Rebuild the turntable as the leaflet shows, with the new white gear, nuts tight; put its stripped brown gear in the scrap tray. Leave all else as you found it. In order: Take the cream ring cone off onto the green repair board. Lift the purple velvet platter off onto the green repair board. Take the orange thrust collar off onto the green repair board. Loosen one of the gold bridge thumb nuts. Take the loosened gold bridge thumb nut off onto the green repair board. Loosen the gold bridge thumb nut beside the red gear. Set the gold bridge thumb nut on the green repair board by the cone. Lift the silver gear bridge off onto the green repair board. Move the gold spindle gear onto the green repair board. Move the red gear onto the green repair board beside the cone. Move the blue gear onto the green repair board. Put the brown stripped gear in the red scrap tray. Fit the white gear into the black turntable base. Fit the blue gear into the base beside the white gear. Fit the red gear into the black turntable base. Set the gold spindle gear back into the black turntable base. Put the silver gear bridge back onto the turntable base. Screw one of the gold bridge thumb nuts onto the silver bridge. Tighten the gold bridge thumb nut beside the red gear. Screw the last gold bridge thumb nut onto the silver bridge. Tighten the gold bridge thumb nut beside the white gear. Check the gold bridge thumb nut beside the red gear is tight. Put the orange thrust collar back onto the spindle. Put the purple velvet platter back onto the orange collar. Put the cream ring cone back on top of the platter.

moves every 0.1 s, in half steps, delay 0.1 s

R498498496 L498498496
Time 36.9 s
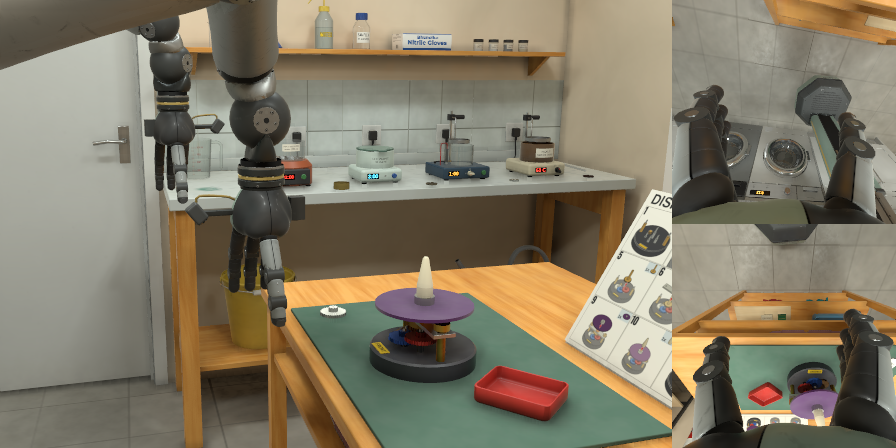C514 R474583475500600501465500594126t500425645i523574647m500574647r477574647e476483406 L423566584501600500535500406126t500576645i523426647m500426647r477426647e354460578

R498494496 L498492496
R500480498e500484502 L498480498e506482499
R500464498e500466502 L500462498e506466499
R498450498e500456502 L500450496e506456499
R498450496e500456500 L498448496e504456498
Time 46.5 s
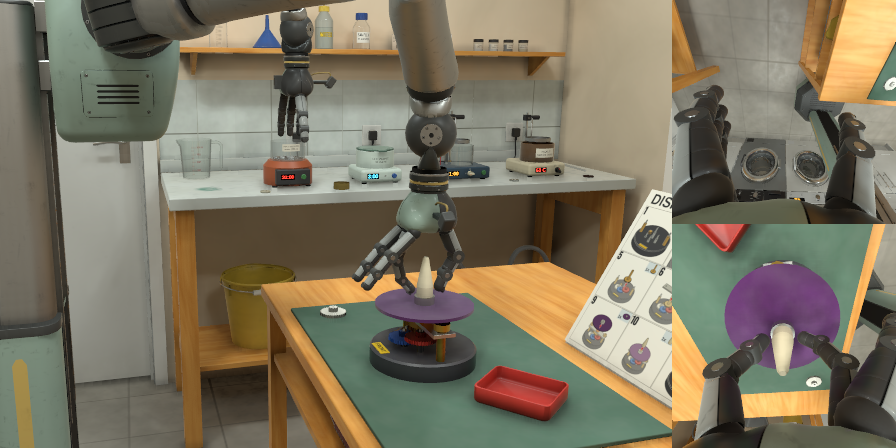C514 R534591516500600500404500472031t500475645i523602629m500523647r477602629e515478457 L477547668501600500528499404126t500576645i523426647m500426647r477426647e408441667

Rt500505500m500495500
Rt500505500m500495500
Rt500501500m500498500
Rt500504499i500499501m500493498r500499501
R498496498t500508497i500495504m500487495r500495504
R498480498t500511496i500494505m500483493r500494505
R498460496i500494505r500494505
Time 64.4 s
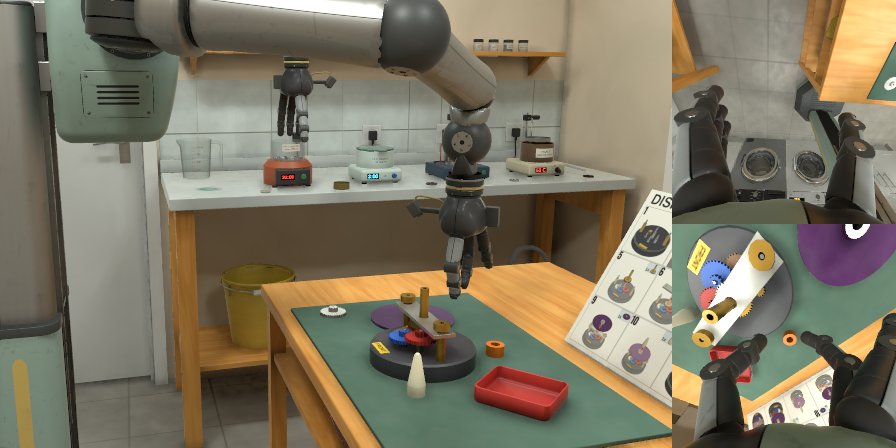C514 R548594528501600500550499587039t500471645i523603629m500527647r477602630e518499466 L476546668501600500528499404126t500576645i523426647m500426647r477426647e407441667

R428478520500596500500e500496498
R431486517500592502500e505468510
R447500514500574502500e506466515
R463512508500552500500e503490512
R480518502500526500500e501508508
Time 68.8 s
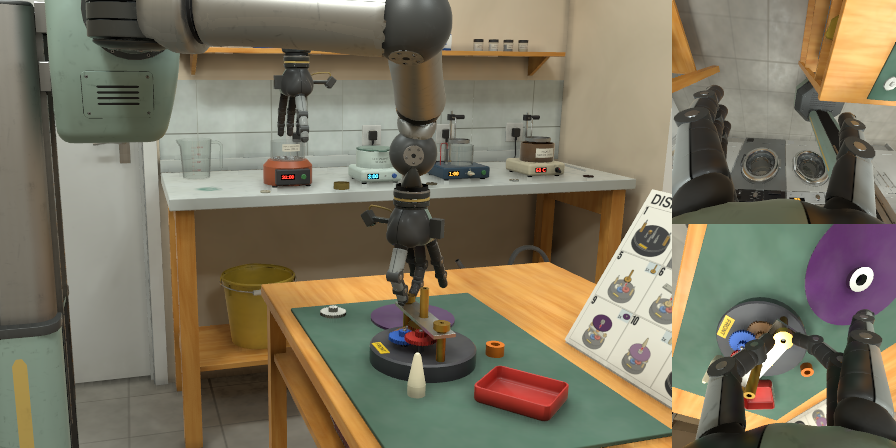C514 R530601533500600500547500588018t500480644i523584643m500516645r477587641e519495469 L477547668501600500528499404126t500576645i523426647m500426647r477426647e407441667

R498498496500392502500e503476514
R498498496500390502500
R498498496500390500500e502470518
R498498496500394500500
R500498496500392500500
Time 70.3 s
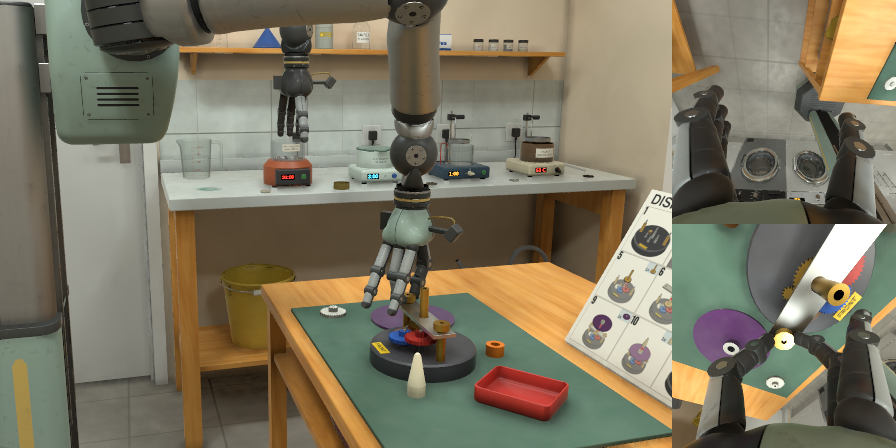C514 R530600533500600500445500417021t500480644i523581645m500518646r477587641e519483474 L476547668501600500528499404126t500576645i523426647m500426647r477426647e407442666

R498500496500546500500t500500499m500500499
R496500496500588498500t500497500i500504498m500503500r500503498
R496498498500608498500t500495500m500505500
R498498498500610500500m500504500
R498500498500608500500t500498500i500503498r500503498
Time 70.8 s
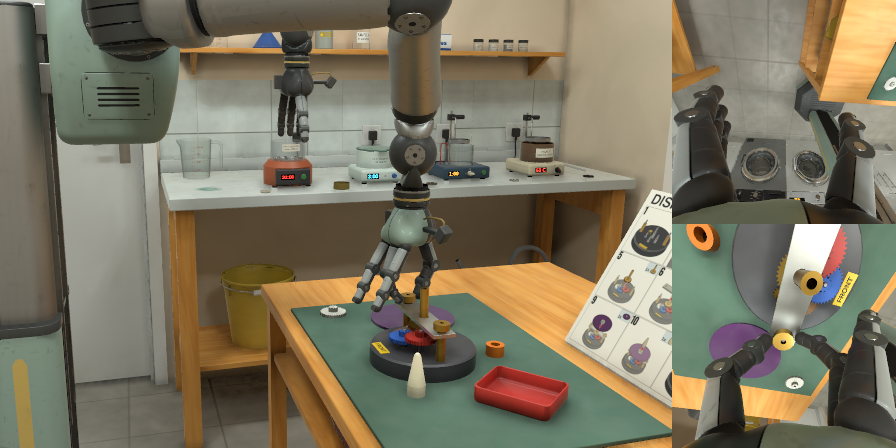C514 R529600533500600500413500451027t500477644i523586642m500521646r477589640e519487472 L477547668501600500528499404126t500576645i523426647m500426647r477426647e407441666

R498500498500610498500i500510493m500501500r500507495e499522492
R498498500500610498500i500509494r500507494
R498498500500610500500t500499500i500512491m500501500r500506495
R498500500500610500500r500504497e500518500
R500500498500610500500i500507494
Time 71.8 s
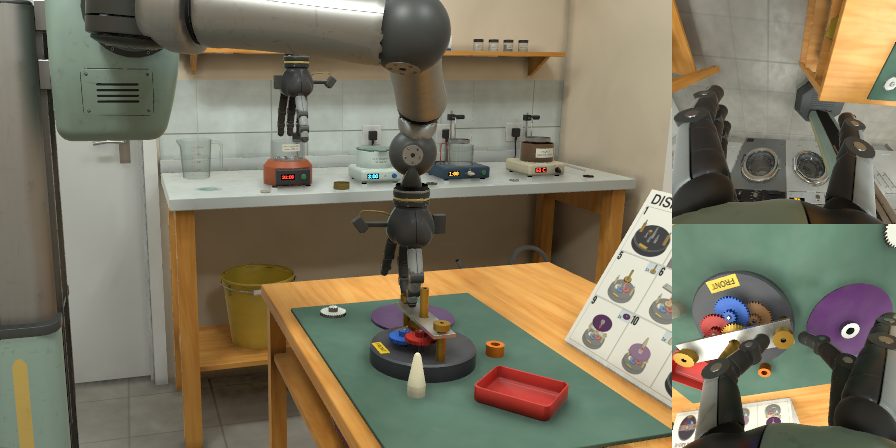C514 R530600533500600500499500600033t500474644i523600632m500524646r477599632e518499467 L477547668501600500528499404126t500576645i523426647m500426647r477426647e408441667

R500498498500610500500
R500498498500610500500i500503497e500498502
R500500496500610500500t500501500m500499500e503494508
R500498496500608498500t500504500m500496500
R498498496500600500500
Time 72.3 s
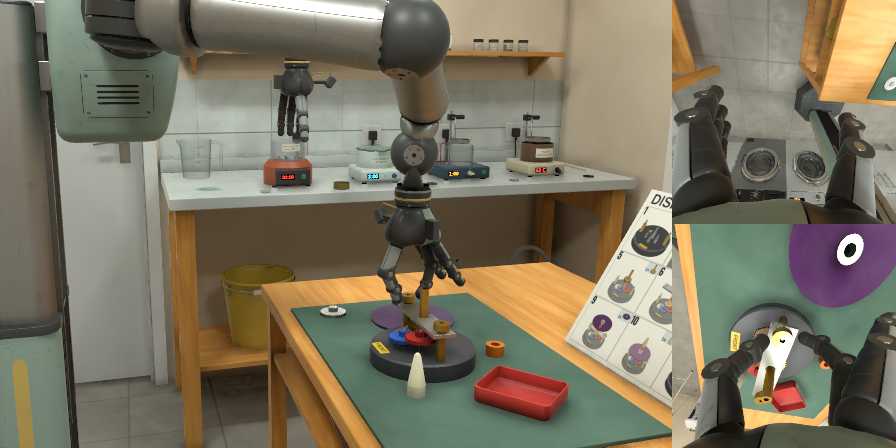C514 R530600533500600500586500552033t500474644i523600632m500524646r477599633e518500467 L477547668501600500528499404126t500576645i523426647m500426647r477426647e407441667

R500498496500564500500t500504500i500503497m500496500
R500500498500524500500t500504500m500496500
Rt500499500m500496500
Rt500500501m500499500
Rt500505498i500502498m500492497r500503498
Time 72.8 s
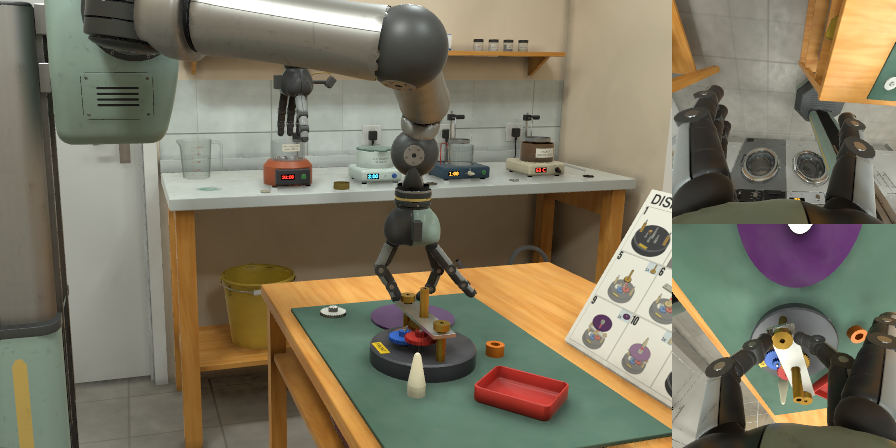C514 R530600533500600500600500505023t500478645i523599632m500518646r477599633e517503466 L476546668501600500528499404126t500576645i523426647m500426647r477426647e407441667

Rt500514495i500499500m500481492r500500499
R498498498500476500500t500522491i500497503m500471485r500497503
R498498498500432500500t500522491i500495504m500472485r500494505e503484510
R498498498500400500500t500522491i500496503m500471485r500494505
R498498498502390500500i500495503r500494505
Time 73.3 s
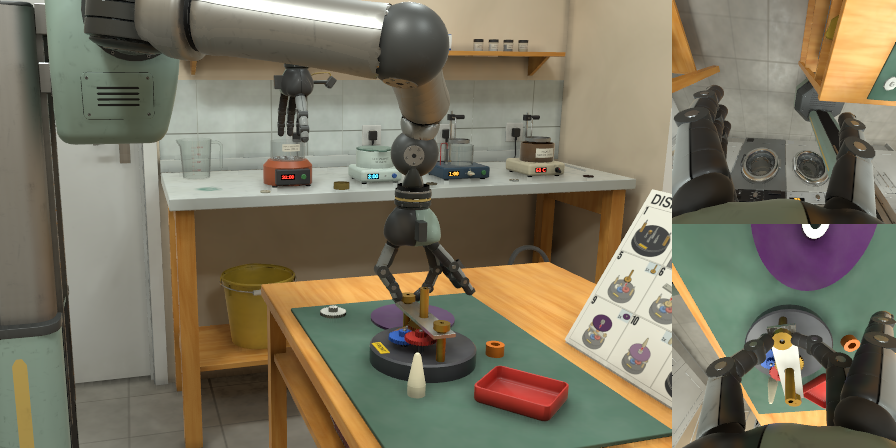C514 R530600533500600500596500529018t500480644i523595636m500515645r477597634e518502467 L477546668501600500528500404126t500576645i523426647m500426647r477426647e407441667

R498496498502388500500i500496503r500494504e505472511
R498498496500390500500i500496502
R498498496500390500500i500495503m500470484
R498498496500390502500i500497502
R500498496500388502500i500496502e503478514
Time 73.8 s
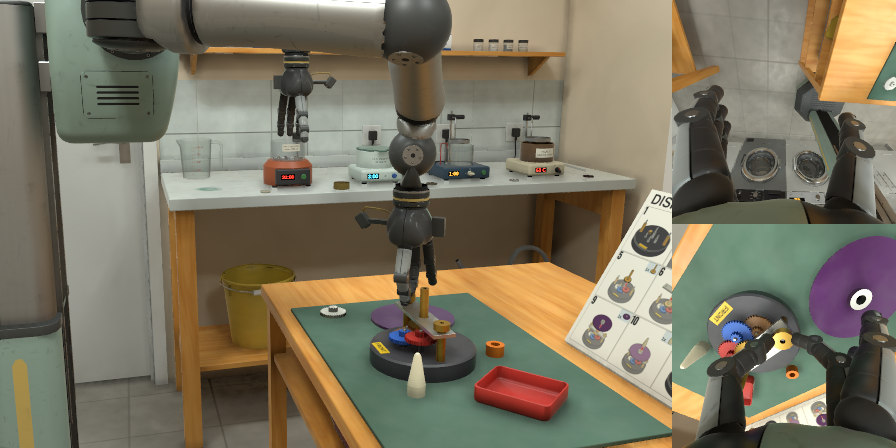C514 R529600533500600500524500597017t500480644i523587641m500515645r477586642e519496468 L476547668501600500528499404126t500576645i523426647m500426647r477426647e407441667

R500498496500390500500
R500498496502390500500e502472514
R500498496502390500500i500497501
R500498496500390500500i500496502
R500498496500390500500
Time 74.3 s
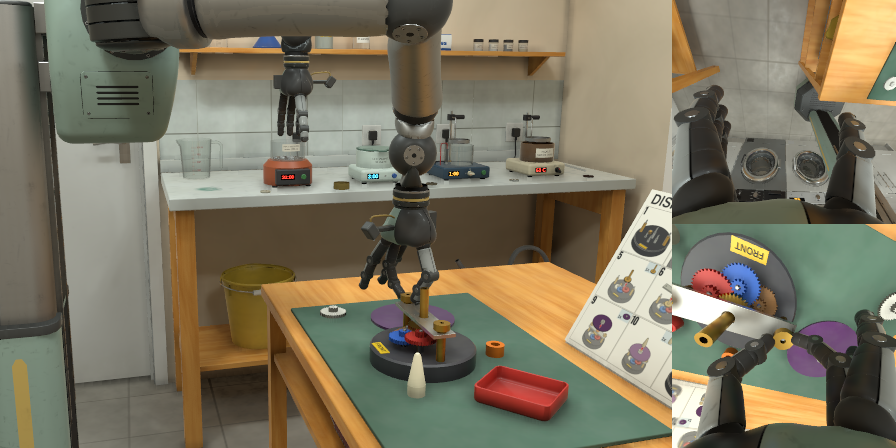C514 R529600533500600500428500569017t500481644i523583643m500515645r477585643e519489471 L476546668501600500528499404126t500576645i523426647m500426647r477426647e407441667

R500498496500390500500i500496502e500472520
R500498496500390500500
R500498496500390500500e501492506
R502498496502388500500e500504500
R502498496502390502500t500511496m500483493r500502499e500504500
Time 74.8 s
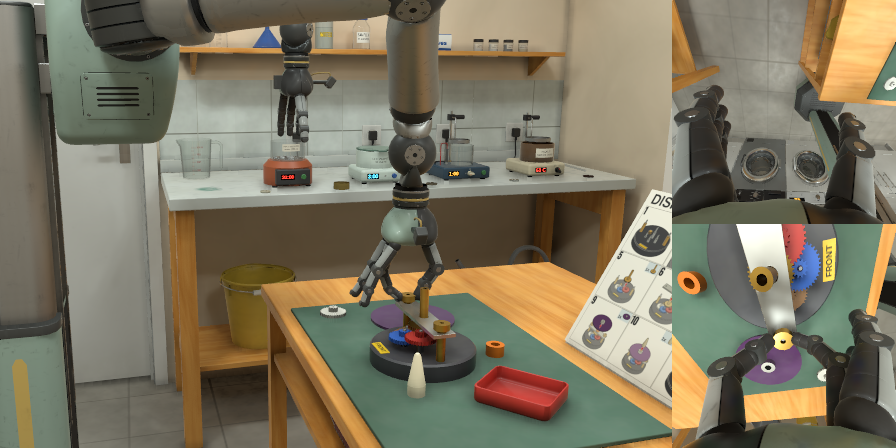C514 R529600533500600500404500473017t500481644i523578645m500515645r477585643e519483474 L476546668501600500528499404126t500576645i523426647m500426647r477426647e407441667

R502498496500390500500t500499500i500501500m500499500r500501500e500502504
R500498496500416500500m500501500e502508496
R500500496500462500500
R500500496500518500500t500500499r500499500
R498500498500570498500t500499500i500501499m500501500r500501500
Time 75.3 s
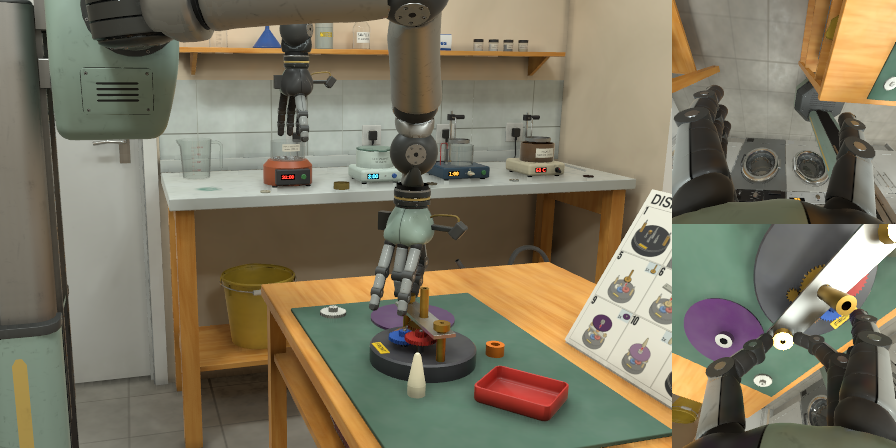C514 R530600533500600500452500412022t500478644i523579645m500518646r477585643e519484473 L477546668501600500528499404126t500576645i523426647m500426647r477426647e408440667

R496498498500600498500t500496500i500502498m500505500
R496498498500610500500t500495500r500500501
R498498498500612500500i500502499r500500501e499524490
R498500500500610498500t500499500i500509495m500502500r500508495
R498500500500612498500i500513493m500502500r500512492
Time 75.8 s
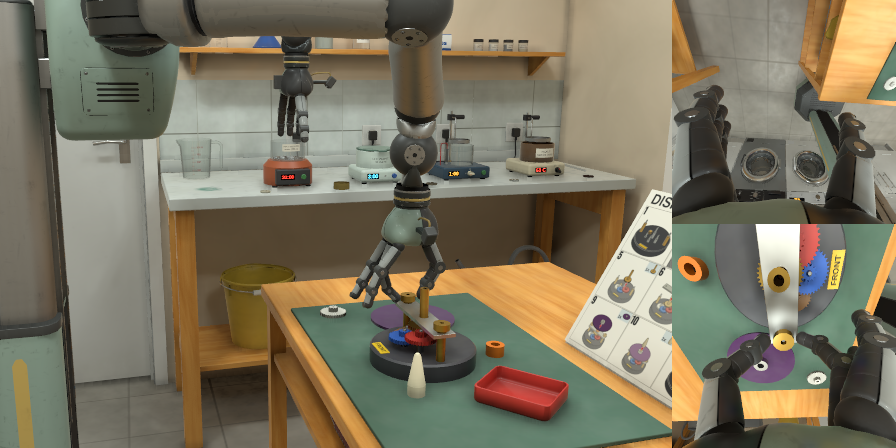C514 R530600533500600500402500479030t500474644i523581644m500522646r477585643e519491470 L476547668501600500528499404126t500576645i523426647m500426647r477426647e408441667

R498498498500610500500i500513492m500502501r500513491e500520498
R498498498500608500500t500500501i500513491r500510492e500510502
R500498500500610500500i500510492r500507494
R500500500500612500500
R498500498500610500500e498524496
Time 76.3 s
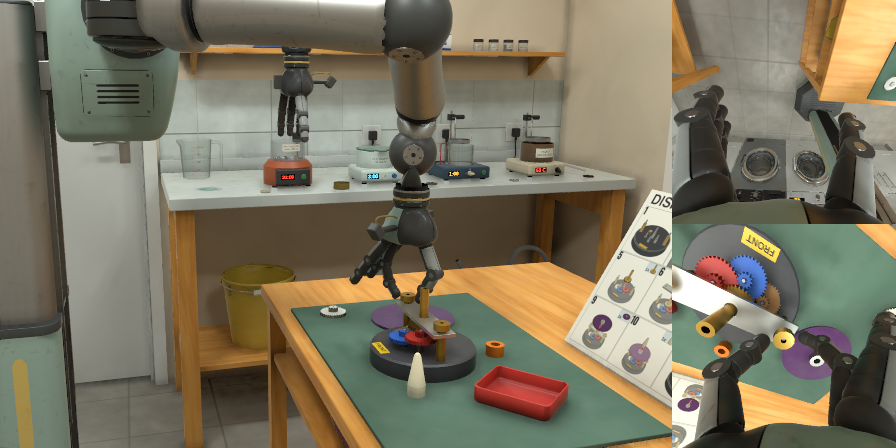C514 R530600533500600500433500574033t500474645i523599632m500525647r477600632e519496468 L477546668501600500528499404126t500576645i523426647m500426647r477426647e408441667

R498498498500608498500i500503497
R500498498500610498500r500501499
R500498498500610500500e500508504
R500498498500612500500e503494508
R500498498500610500500e503492508
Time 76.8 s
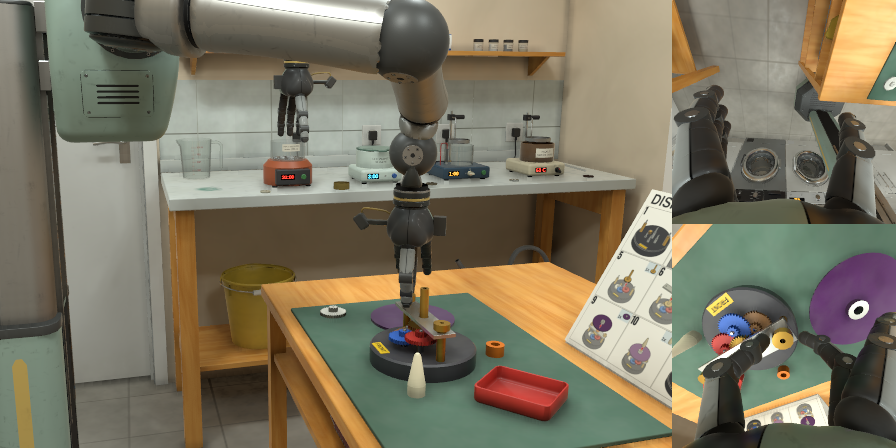C514 R530600533500600500531500595033t500474645i523600631m500525647r477602629e518501466 L477547668501600500528499404126t500576645i523426647m500426647r477426647e407441667

R498500498500608500500
R500500496500608500500t500504500i500503498m500496500
R500500496500610500500t500505500m500495500
R500498496500586498500t500505500m500494500e498512500
R498498496500542498500t500506500m500494500
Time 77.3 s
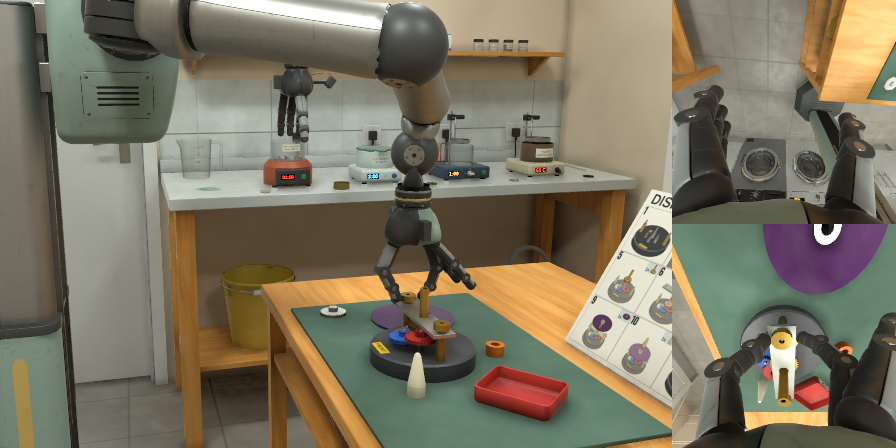C514 R530600533500600500597500522028t500476645i523601630m500522647r477603629e517504466 L477546668501600500528499404126t500576645i523426647m500426647r477426647e407441667

R498498498500510500500t500503499m500496499
Rt500510497i500497503m500487495r500497503
Rt500515494i500494505m500480491r500494505
R500498500500474500500t500516493m500479490r500494505
R498498500500430500500t500516493i500494505m500479490r500494505
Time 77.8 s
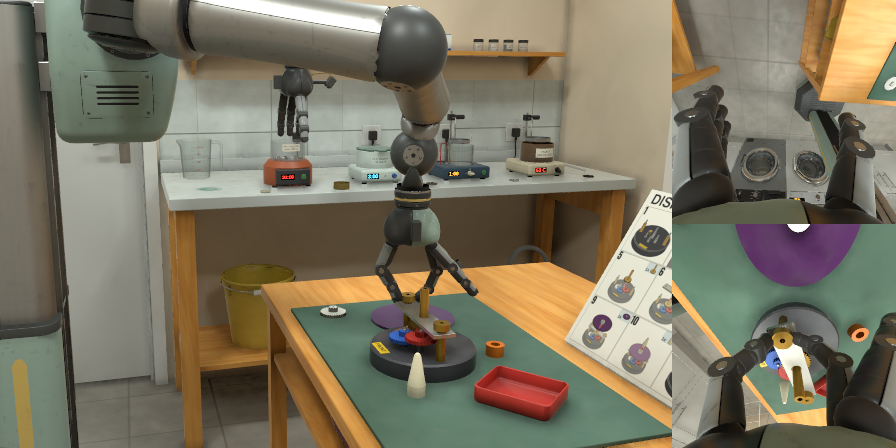C514 R530600533500600500600500504019t500479645i523600631m500516646r477600631e517504466 L477547668501600500528499404126t500576645i523426647m500426647r477426647e407441667

R498496500502400500500t500517493i500494505m500478490r500494505
R498496500502392500500t500518492i500493505m500476488r500494505e505474510
R498498500500390500500i500493505m500475488r500494504
R498496498500388500500r500496503
R498496498500390502500t500518492i500495503r500497502
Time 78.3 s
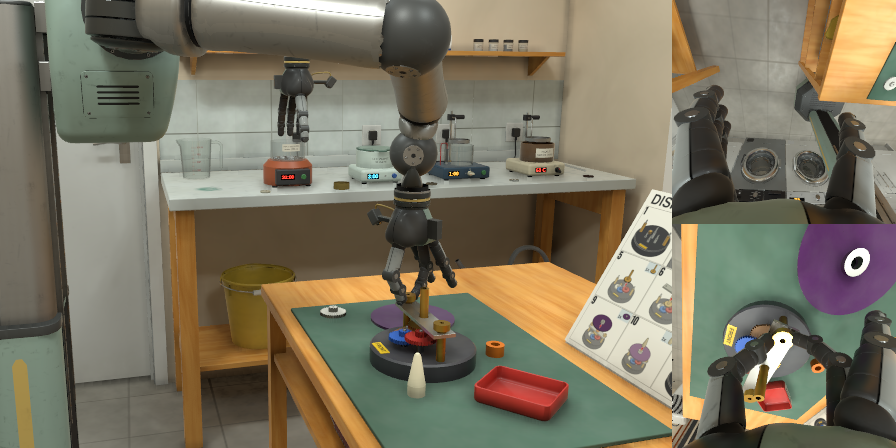C514 R530601533500600500562500579018t500480644i523590639m500516645r477591639e518499467 L477546668501600500528500404126t500576645i523426647m500426647r477426647e407441667

R498498498500388502500i500497502m500475487r500497502e503476512
R498498498500390500500r500499501
R498496496502388500500i500498501m500474487r500499501
R498496496500390502500t500519492i500499500e503476514
R498498496500390500500r500500499
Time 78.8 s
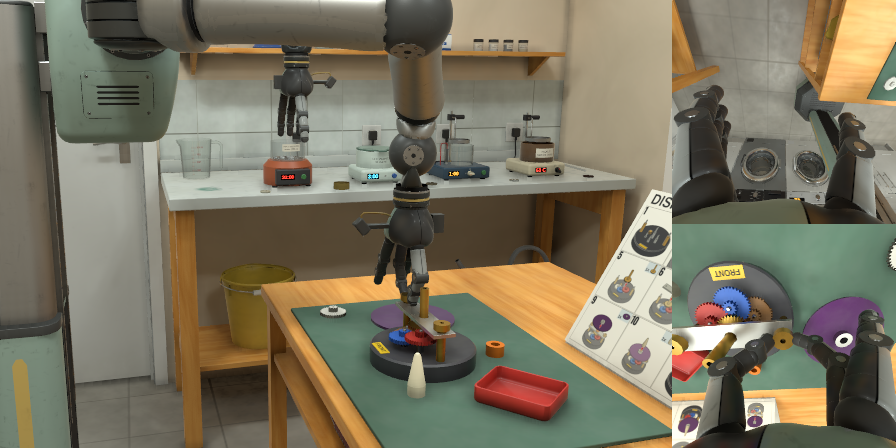C514 R530600533500600500462500593018t500481644i523586642m500516645r477589640e519493469 L477547668501600500528499404126t500576645i523426647m500426647r477426647e407441667

R498498496500390500500i500498501r500501499e503472514
R497496494500388500500i500496502r500499500
R499498494500390500500r500495503
R499498494500390500500e500474520
R499498494500390500500t500518492i500497501r500495502
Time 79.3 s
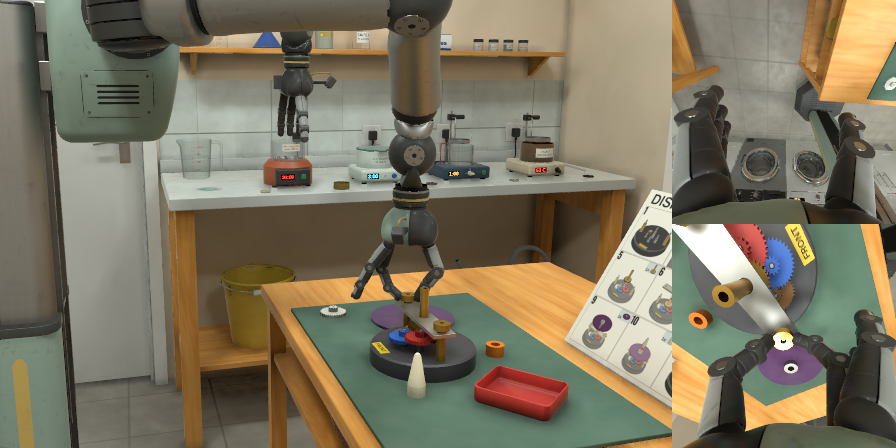C514 R529600533500600500401500514018t500481644i523582643m500516645r477586641e519487473 L477547668501600500528499404126t500576645i523426647m500426647r477426647e407441667

R499498494500390502500e500492504
R501498494500390502500t500509497i500499500m500486495r500501500e500502500
R501498494502388500500t500501500i500502499m500499500r500503499e500502498
R501498494502416500500t500499500m500501500
R502498496500462500500
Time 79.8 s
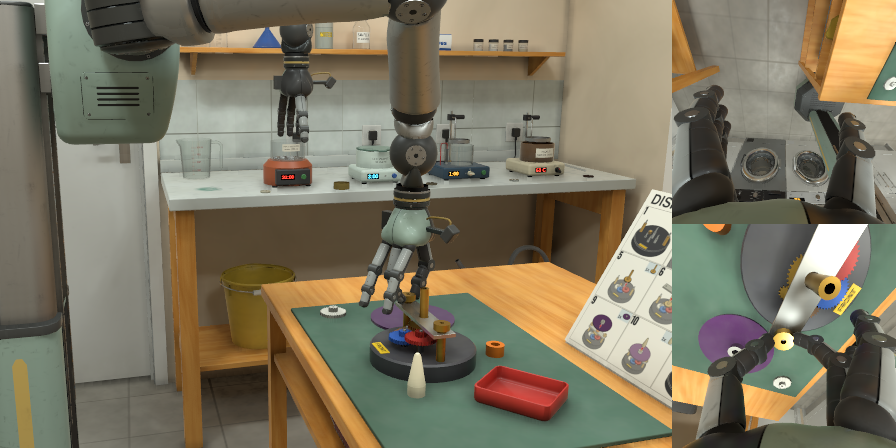C514 R529600533500600500438500422019t500480645i523580644m500517646r477584643e519483474 L476547668501600500528499404126t500576645i523426647m500426647r477426647e407441667

R498500498500518500500t500500499m500500499
R496500498500570498500t500499500m500501500
R496498498500602498500t500496500m500504500
R498498496500610500500t500495500m500504500
R498498498500610500500
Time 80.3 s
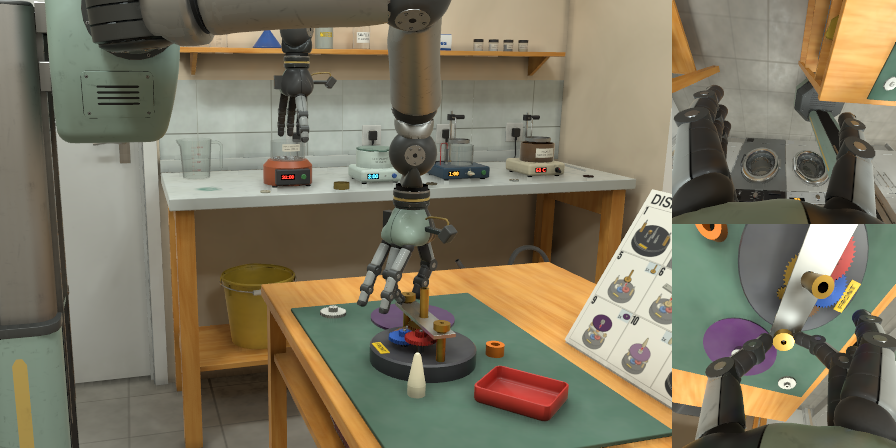C514 R530600533500600500419500441024t500478645i523581644m500520646r477584643e519486472 L477547668501600500528499404126t500576645i523426647m500426647r477426647e407441667

R498500498500610500500t500498500i500509495m500502500r500507495e501522494
R498500500500612500500i500515491m500502500r500511493
R498498500500610498500i500515490r500512492
R498500498498608500500i500512491r500511492e500524500
R498498498500610500500i500508494e500512502
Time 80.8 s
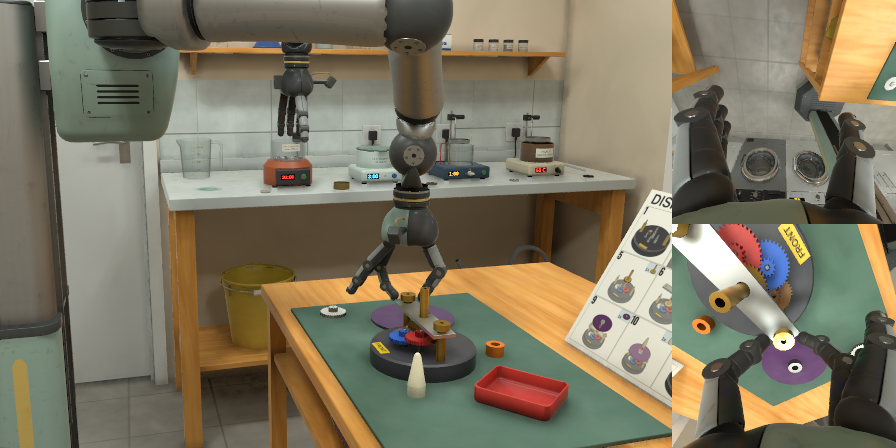C514 R529600533500600500409500541032t500474645i523594636m500523646r477594636e519493469 L477547668501600500528499404126t500576645i523426647m500426647r477426647e408441667

R500498498500610498500i500505496
R500498498500608500500i500503498r500504497
R498500498500610500500e498522496
R500498500500610500500
R500498500500612500500r500502498
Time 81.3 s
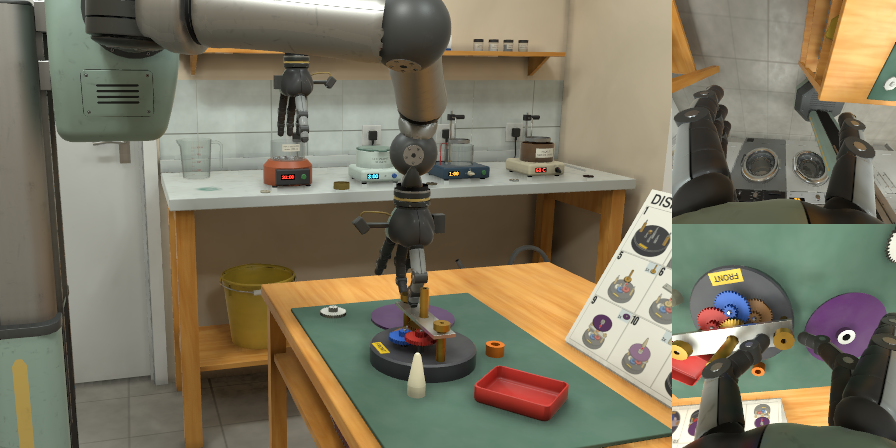C514 R530600533500600500489500599032t500474645i523602630m500524646r477601631e518498467 L477547668501600500528499404126t500576645i523426647m500426647r477426647e408441667

R500500496498610500500e498512498
R500500496500610498500e503494508
R500498498500610498500r500503497e503492506
R498496498500610500500t500503500m500498500r500502498
R498498498500610500500t500504500m500497500e498516498
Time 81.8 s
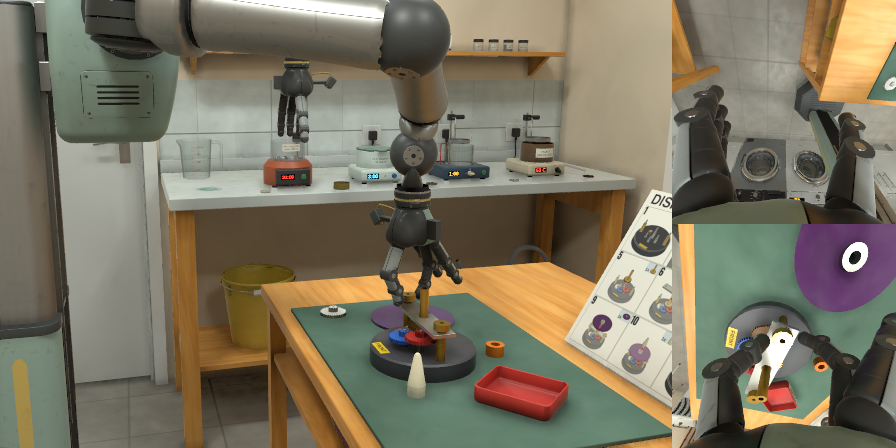C514 R530600533500600500580500560032t500474645i523602629m500524646r477600631e518500467 L476547668501600500528499404126t500576645i523426647m500426647r477426647e407441667

R500500496500586500500t500504500
R500498496500540500500t500504501m500497501
Rt500501501m500497501
R500500498500500498500t500499500m500496500
R500500498t500502499m500499499
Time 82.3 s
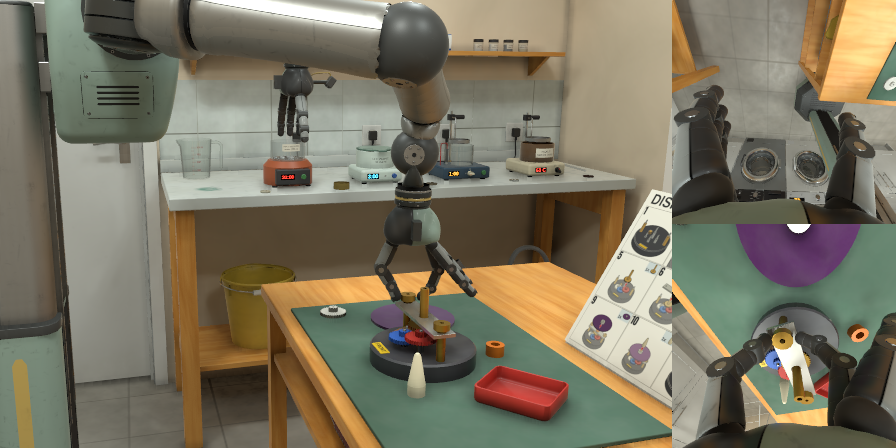C514 R530600533499600500600501504025t500478645i523602629m500520647r477600632e518503466 L477546668501600500528499404126t500576645i523426647m500426647r477426647e407441667

R498500498500500500500t500508498i500499501m500491497r500502498
R498498498500492500500t500516494i500496504m500480491r500499501
R500498498500454500500t500521491i500494505m500473487r500496503
R500498498500412500500i500493506r500494505
R498498500502394500500t500522491i500494505m500473486r500493505e505474511
